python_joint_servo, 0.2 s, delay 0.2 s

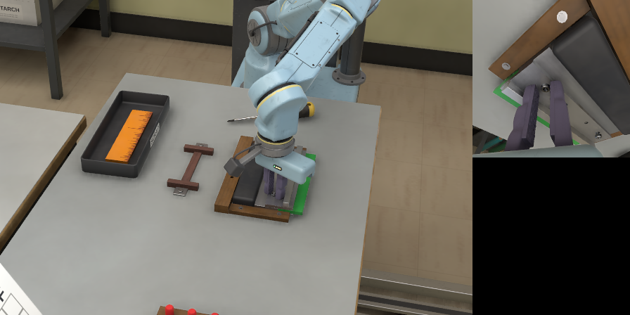R joints -39 53 -57 77 19 87 161, 651 98 31, 0 0 -100, -45 -89 0, 14. Torso joints 412. Camera 1795 258 903, -80 -16 -57, -21 98 3
arm.servo_j([-0.673, 0.925, -0.999, 1.352, 0.338, 1.510, 2.806])
arm.gripper.move(0.014)
torso.move(0.412)

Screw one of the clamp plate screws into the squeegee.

arm.servo_j([-0.657, 0.913, -0.967, 1.349, 0.317, 1.499, 2.725])
